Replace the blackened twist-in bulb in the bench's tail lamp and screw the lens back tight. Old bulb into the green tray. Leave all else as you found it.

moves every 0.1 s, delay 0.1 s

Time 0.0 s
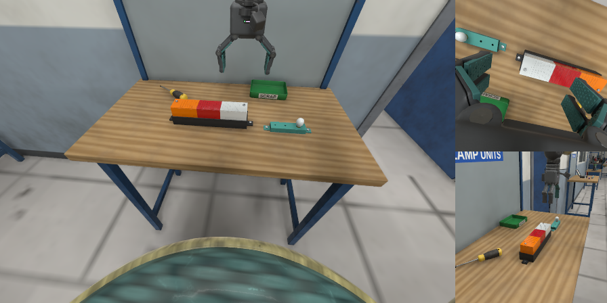C548 R511548379500600500400500509112e596466296

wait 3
Re500497501
Re500494502
Re500493503
R499501500e500493503
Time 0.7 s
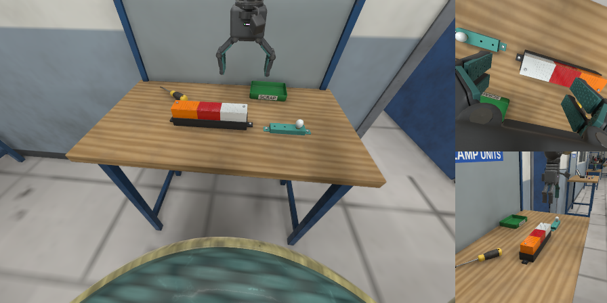C548 R511551379500600500400500509112e596466297

Re500491503
Re500489504
Re500488504
Re500488505
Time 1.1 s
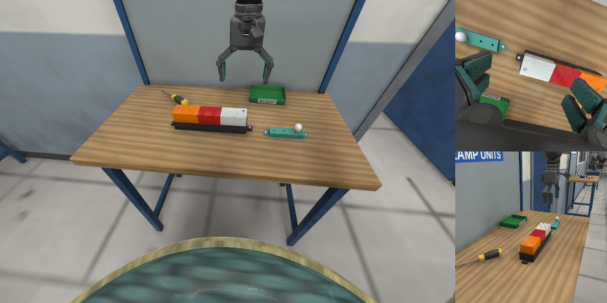C548 R511556379500600500400500509112e596467299

Re500487505
Re500485506
Re499484506
Re499484506
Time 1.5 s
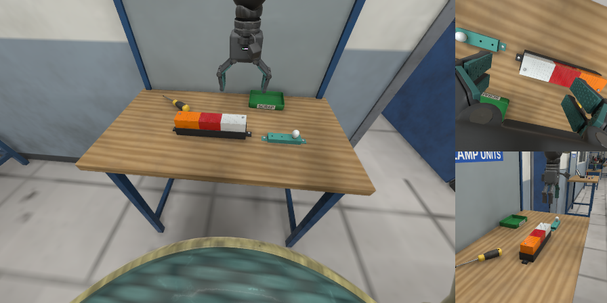C548 R511564379500600500400500509112e596469301

R500501500e499485507
Re499484507
Re498483507
Re498483507
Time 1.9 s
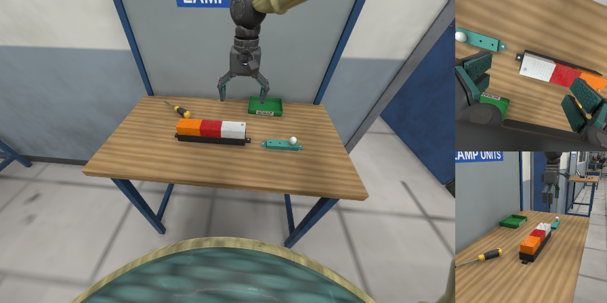C548 R511573379500600499400500509112e595471304

Re498484507
Re498485507
Re497485507
Re497485507
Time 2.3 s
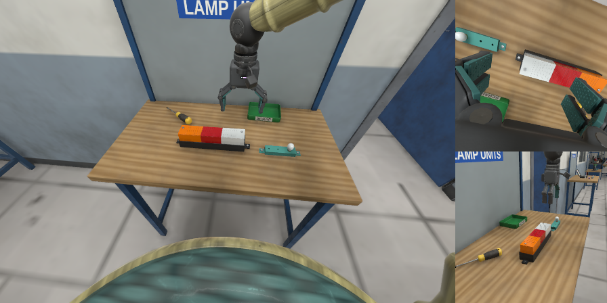C548 R511582379500600499400500509112e594473307

Re497485507
Re497485508
Re497485508
Re497485508
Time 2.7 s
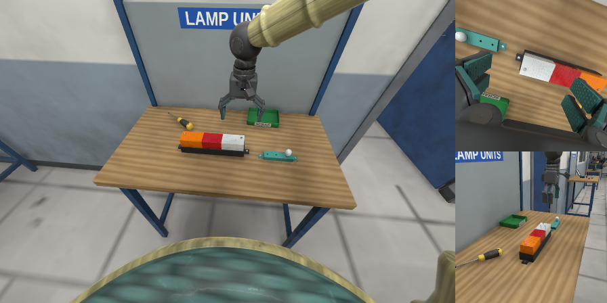C548 R511591379500600500400500509112e592475311

Re497485508
Re497485508
Re496486509
R500499500e496486509
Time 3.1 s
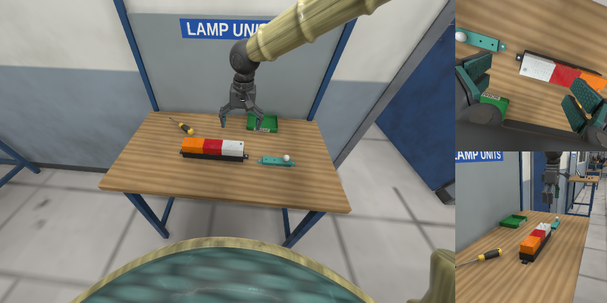C548 R511600379500600500400500509112e591477315

Re496488507
Re497490506
Re498493505
Re498493503
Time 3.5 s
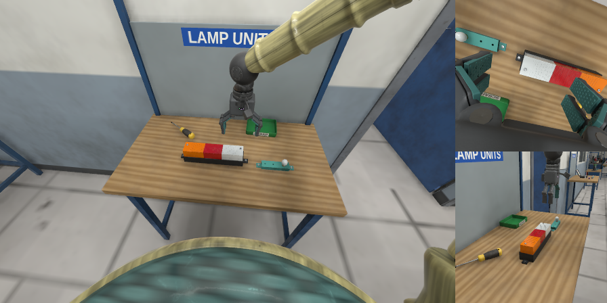C548 R511606379500600500400500509112e589479318

hold
Re499496502
hold
hold
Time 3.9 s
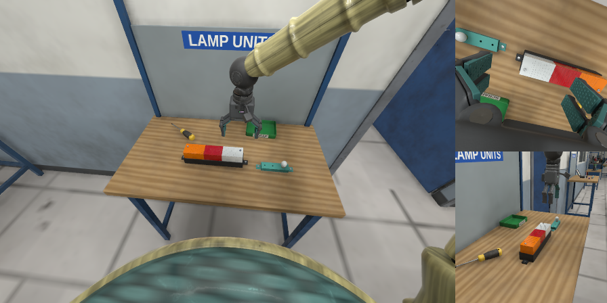C548 R511608379500600500400500509112e589480318

hold
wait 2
R499499501
R496500503500498500500
R493500505500497499500
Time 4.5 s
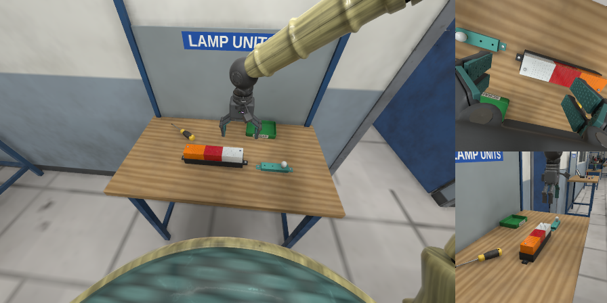C548 R511608380500600500400500509112e588480319

R491501507501496499500e496506509
R487502510501494499500e497509513
R485503512501492499500e494512515
R482503514501491499500e492514516
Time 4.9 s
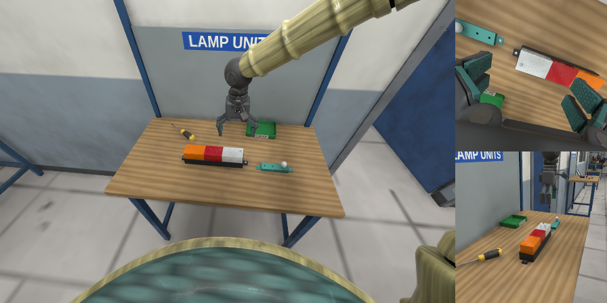C548 R506610383501600501400501501112e586485324

R478503516501490499500e491516517
R475503518502489499500e490519519
R473504519502489499500e489521521
R471504521502488499500e488524522
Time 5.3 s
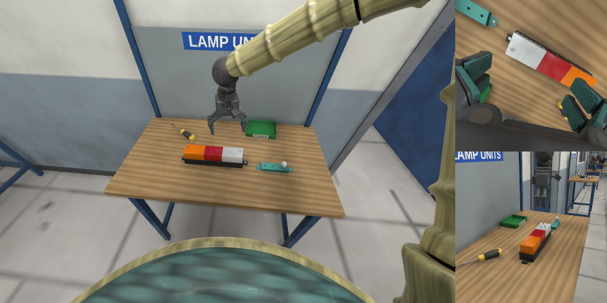C548 R496611390503600503401503485112e581493333

R470505521502487499500e487526522
R468505521502487499500e486529523
R466505522503488500500e486531523
R465506522503488500500e485532522
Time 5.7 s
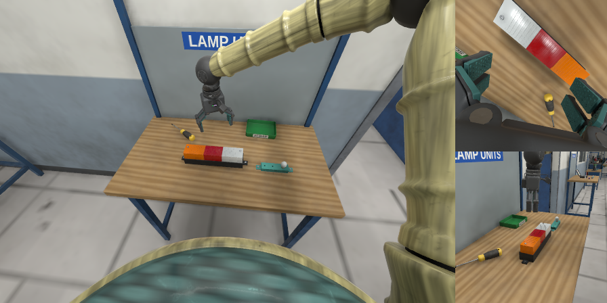C548 R482613400504600506406505466112e575506343

R465506521502488500500e484535522
R466505521502488500500e484537521
R468506521502489500500e484537519
R470507521502490500500e484538517
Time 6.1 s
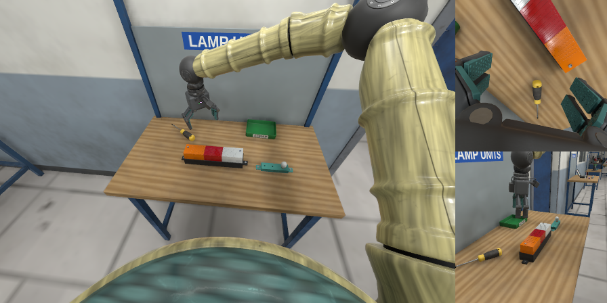C548 R467615409503600509414507450112e567522352

R471507520502491501500e484539516
R473508519501491501500e484539514
R476509518501492500500e484539512
R479511517500494500500e484539510
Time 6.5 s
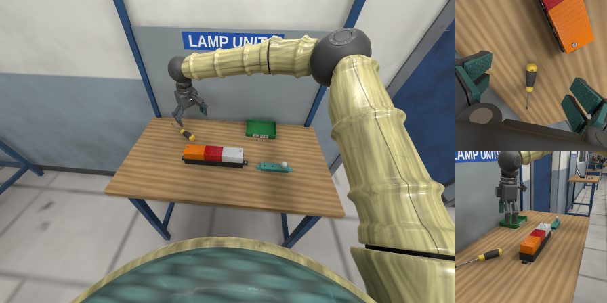C548 R455619418501600510422507438112e559539359

R482512515500494501500e485537509
R485512514499495501500e487537507
R488513513499496500500e487536505
R491515512499496500500e487532504
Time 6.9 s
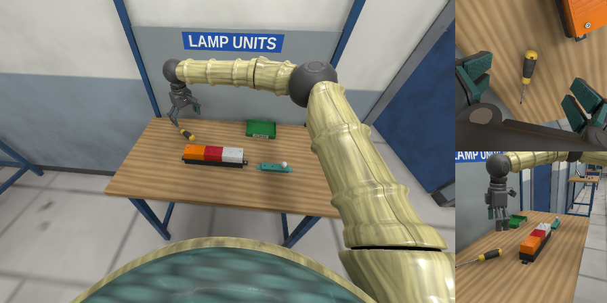C548 R447624424499600508427505432112e552556362

R492515510498497500500e486530503
R494514508498498500500e488530502
R496514507498498500500e489525501
R498514505498498500500
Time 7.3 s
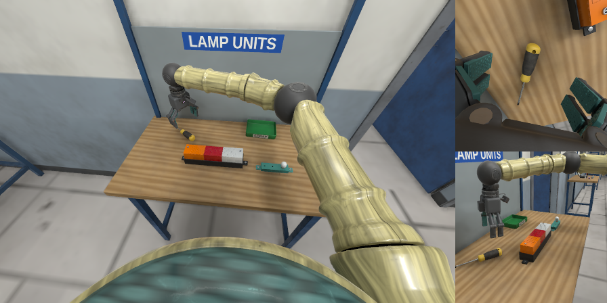C548 R444630429499600504430502428112e547569363

R499512504498498499500e492519500
R499510504
R499510503499499500500
R500507501e498512500
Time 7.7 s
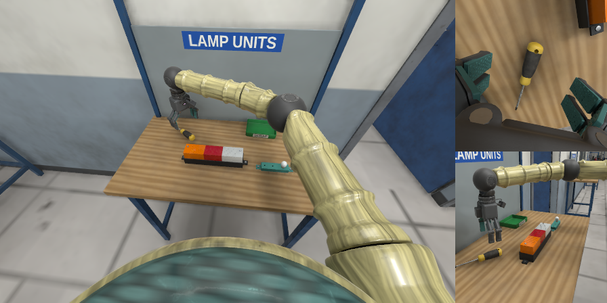C548 R444635431500600501432501427112e544574362

R500504500499500500500e499512499
Re497506500
hold
hold
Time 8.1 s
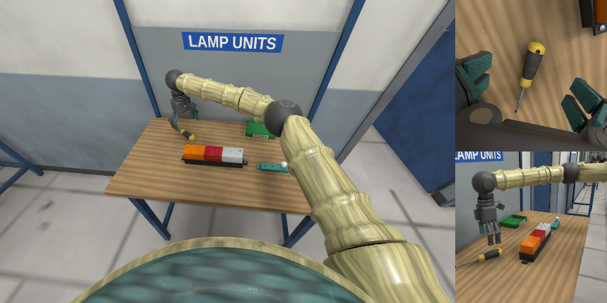C548 R444638431500600500432500426112e543578362

hold
hold
R499509500500500500460
R499518500500500500460
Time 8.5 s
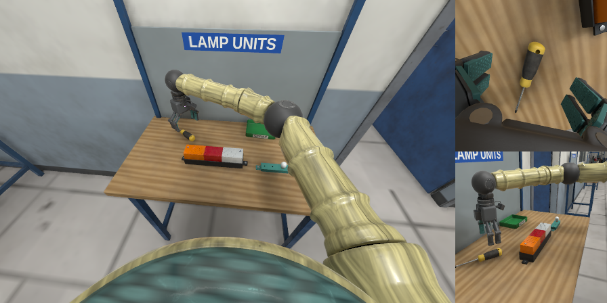C548 R443639431500600500432500426107e543579362

R499525501500500500460
R499527501501500500463e496515500
R499525500e498516499
R500520500500500500500e498512499
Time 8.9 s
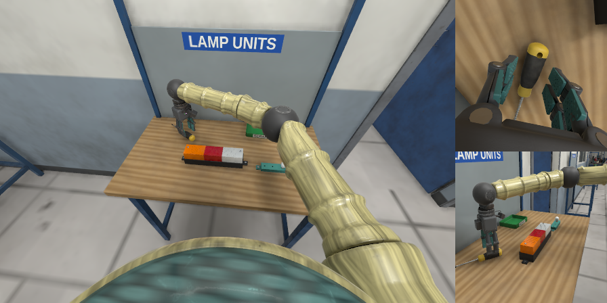C548 R443650431500600500432500427050e542584362

R500517500e497510499
R500515499
R500508500
hold
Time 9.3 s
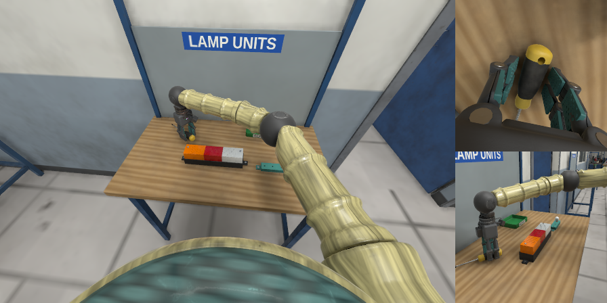C548 R443656432500600500432500427050e541588361

R500500499
R500500499500500500480
hold
hold
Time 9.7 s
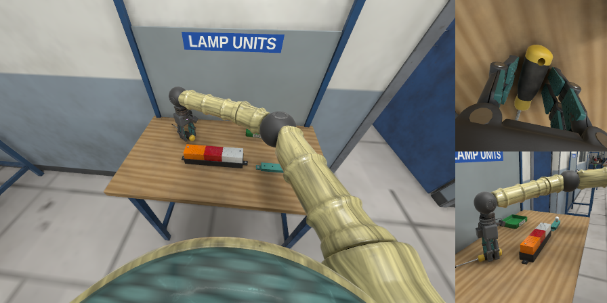C548 R443656431500600500432500427036e541588361

hold
hold
hold
R500489500500500500495
R500476500
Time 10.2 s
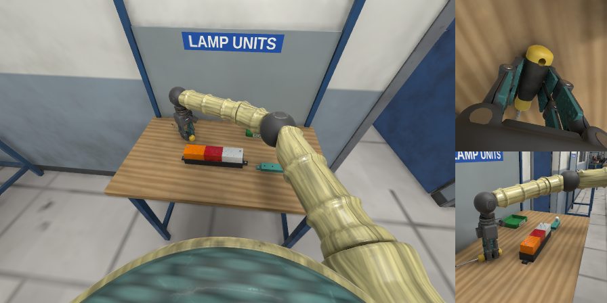C548 R443656431500600500432500427034e541587361

R500460500e503480502
R501452500500496500500e501477503
R505455503498482498500e497477501
R509464506497468495500e491477500
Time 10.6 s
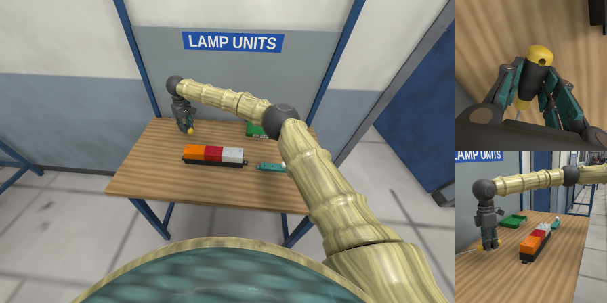C548 R443641432500600500434500425034e542579362

R511476508497461494500e490480499
R511485508498458493500e491487499
R512490508499456493500e496488499
R512493507500456493500e502489500
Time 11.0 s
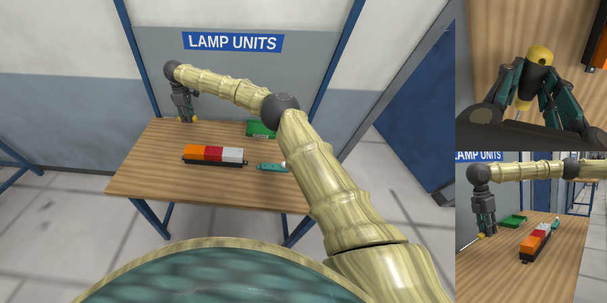C548 R448629435510599499493500400034e538570362

R513492508502456493500e510489501
R513493509503456493500e513489502
R512494509503456494500e520489501
R512493509504456494500e526488501
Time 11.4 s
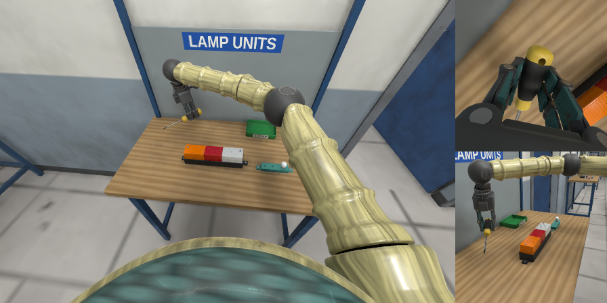C548 R454626439517598512557500418034e544565362

R512494507506456495500e534490501
R511496504508457496500e539492501
R509500498512463496500e541492500
R506505492515471496500e540493498
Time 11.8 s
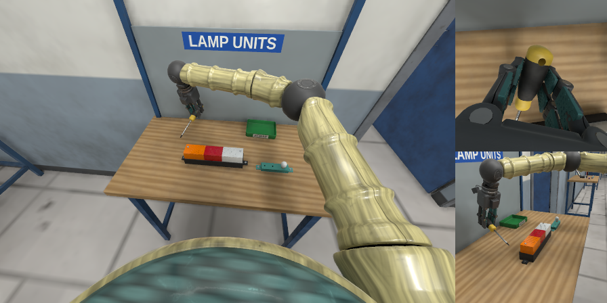C548 R459624442510594533595501469034e560561363

R502511484517483496500e529497498
R499512479516494498500e516498499
R497507475509499499500e508496499
R496498473501500500500e505494499
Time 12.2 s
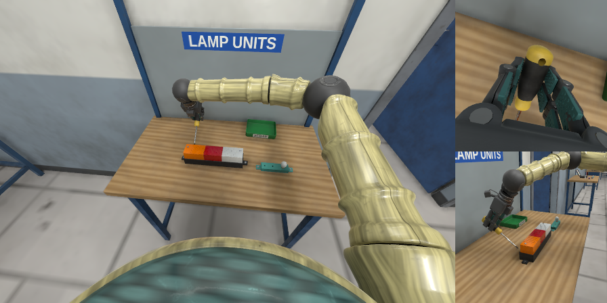C548 R460629434505582556600501491034e570559362

R497490474493500500500e503494499
R498486475486500501500e503495499
R498484475482500501500e503497499
R497484475482500502500e501499500
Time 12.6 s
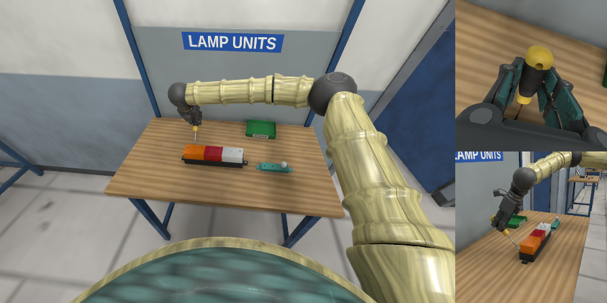C548 R459624423504588547600500491033e571557361

R496486474482501502500
R497488474483501502500e500501500
R497490474483500501500e501505500
R497492474484500501500e498506501
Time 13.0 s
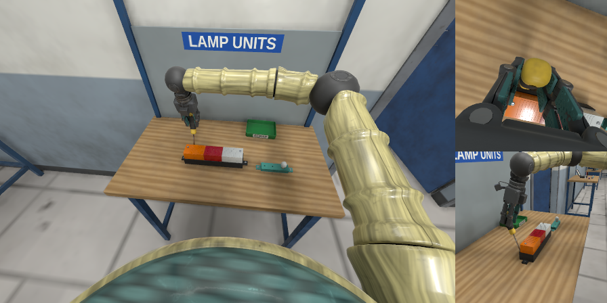C548 R458618412502597523600500491033e572557361

R497493475485500501500e498506501
R497492477486500501500e498506501
R498487484490500501500e499500500
R499481492494503501490e500494499
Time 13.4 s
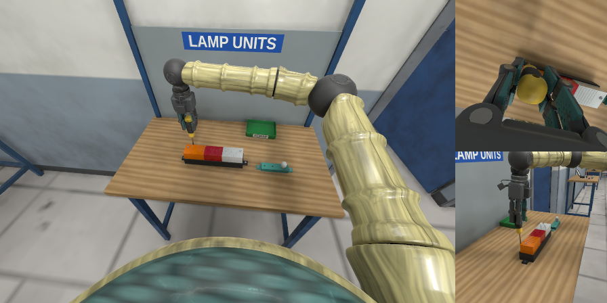C548 R457615401500600503600500491033e571559361

R499474497497514501500e498489499
R499468500499525500500e497482498
R499462500500535500500e498474496
R500462500501541499500e499474495
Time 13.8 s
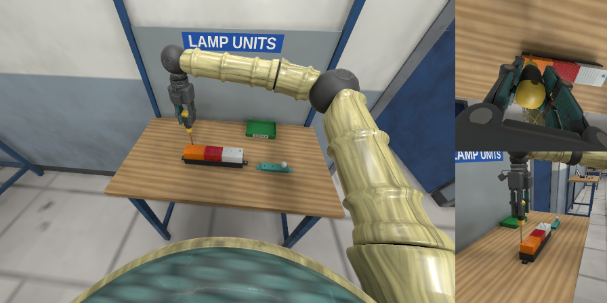C548 R456603400499600499594500465032e570551360

R500473499501543499500e498480496
R499487499500544500500e499486497
R498496498500544500500e499491498
R498498498500545500500e499491498
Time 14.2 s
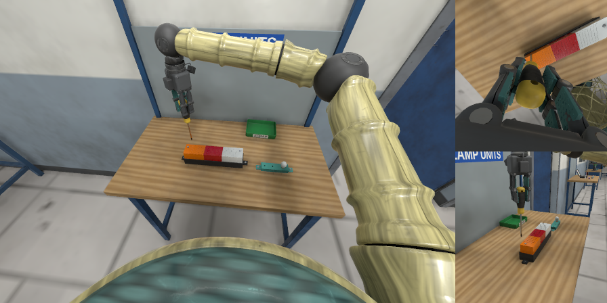C548 R456593400500600500559500419032e570545360

R498500497501544500500e499491498
R499500497501544500500
R499500497500544500500e500490497
R498499497500544501500e499492498
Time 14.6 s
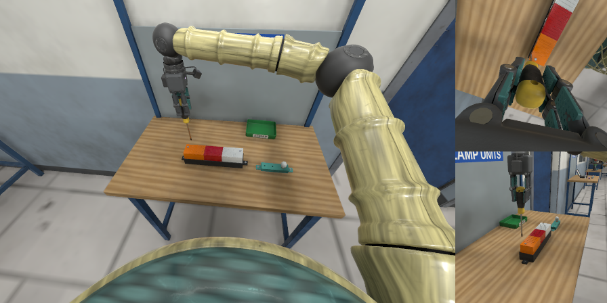C548 R456593399500600500487500401032e569539358

R498500497500544500500e498492498
R498499497500544500500
R498500497500544500500e499490497
R498500497500544500500
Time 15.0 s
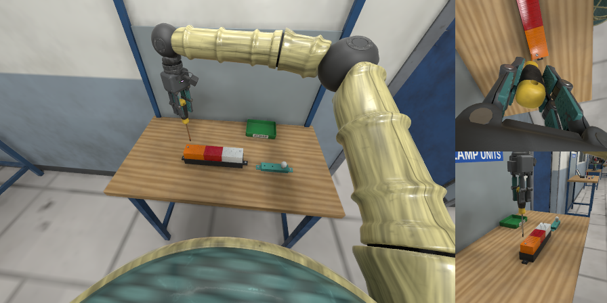C548 R455593398500600500428500431032e569535357

R498500498501544500500e498488496
R498499497501544501500
R499500496500544501500e499490497
R499498497500544500500e498489496
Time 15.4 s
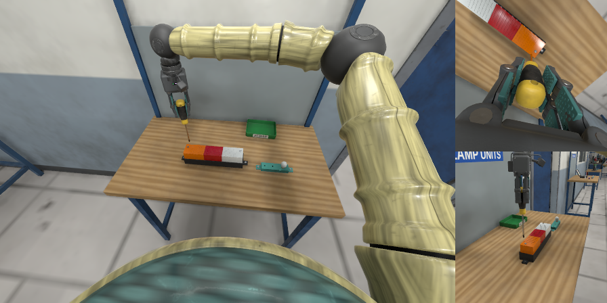C548 R454593397500600500401500483032e568530355

R498500497500544500500
R497500497500544500500e496486495
R498499497500542500500
R499499498500536501500e498489496
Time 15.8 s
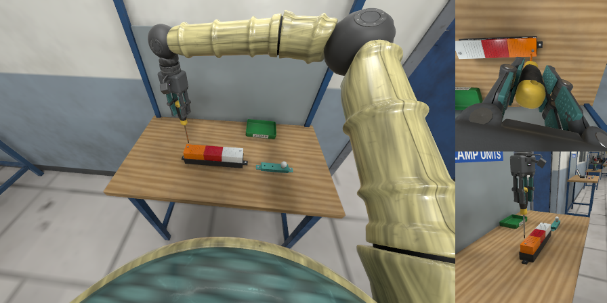C548 R453593395501600500417501555032e566523353

R500499499500521501500
R501500500500507500500
hold
hold
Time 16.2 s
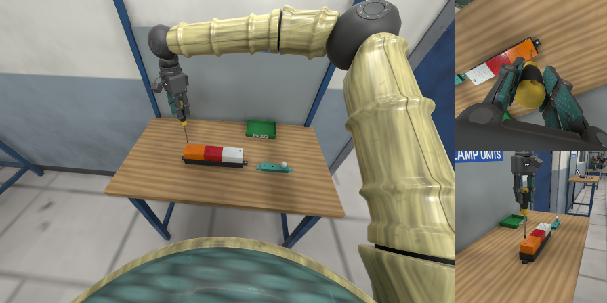C548 R453593395500600500434500575032e566522352

R499499499
Re503513505
R500500500500501500500e506527510
Re506532511
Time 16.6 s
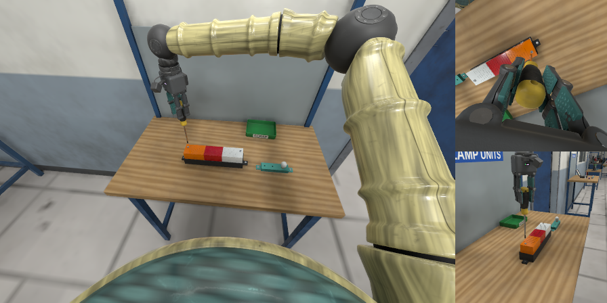C548 R453593395500600500434500575032e567527355

R500500500500500500500e504533511
Re503533510
R499500499e501533509
Re500533508
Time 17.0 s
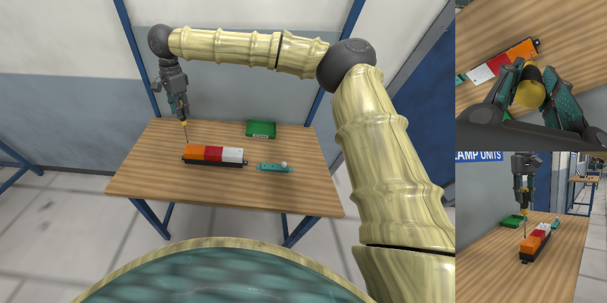C548 R453593395500600500434500575032e568541359

Re499532507
Re496533507
Re496536506
R499501499e494535505
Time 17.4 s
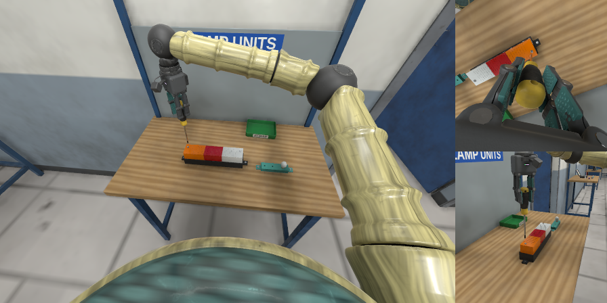C548 R453593395500600500434500575032e568557362

Re495527503
hold
hold
hold
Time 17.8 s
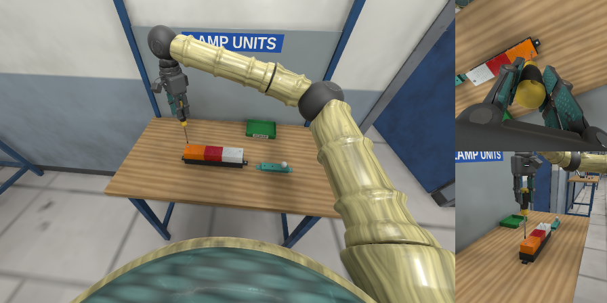C548 R453593395500600500434500575032e566563362

R498505499500499500500e502495499
R497511498500498500500e502489499
R498511498500500500500e502487499
R499509499e502489499
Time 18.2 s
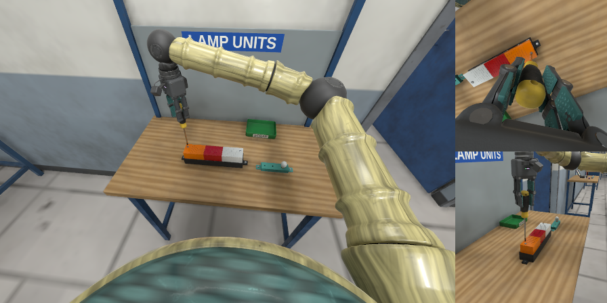C548 R452597394500600500434500575032e567560362

R500508500501501500500e502492499
R500507500501497500500e502493499
R500505500500479500500e500497500
R499505500500459499500e501503500
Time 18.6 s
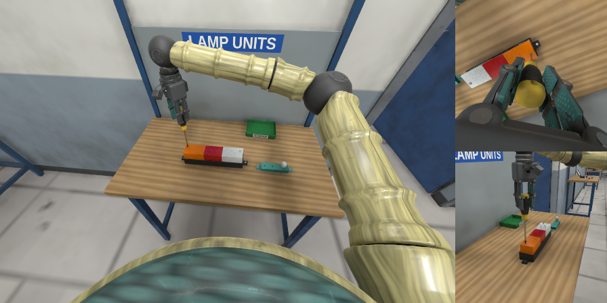C548 R452598394500600501425500566032e568557362

R499505500500450499500e498505501
R499505500500449499500e498506501
R499505500499448500500e499507501
R499504500499448500500e499507501
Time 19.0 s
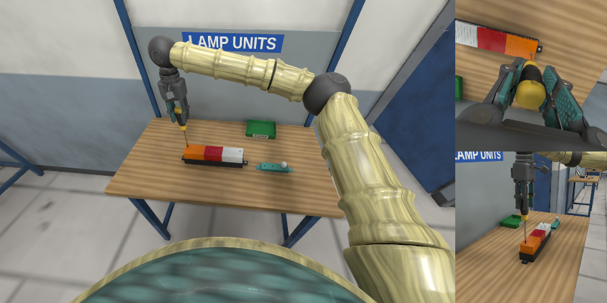C548 R452599394500600501400500496032e567558362

R499504499500448500500e500508501
R499504499500449499500e499508501
R500504499499449499500e499508501
R500504500499448500500e502505500
